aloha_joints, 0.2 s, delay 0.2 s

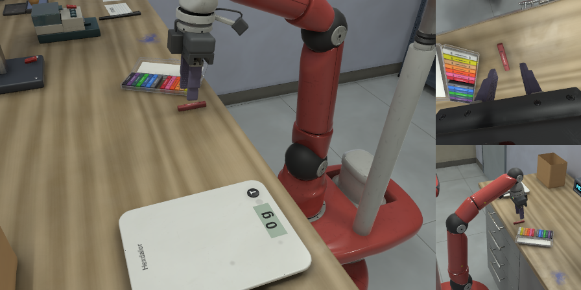R joints -24 -4 -14 73 -3 104 10, 406 50 952, 14 0 -99, 1 100 0, 42. Torso joints 195. Camera 579 697 1312, -27 -75 -60, -94 34 0
[-0.421, -0.077, -0.236, 1.268, -0.044, 1.810, 0.177, 0.38, 0.195]

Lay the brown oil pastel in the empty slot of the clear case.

[-0.421, -0.085, -0.235, 1.282, -0.048, 1.804, 0.178, 0.38, 0.195]
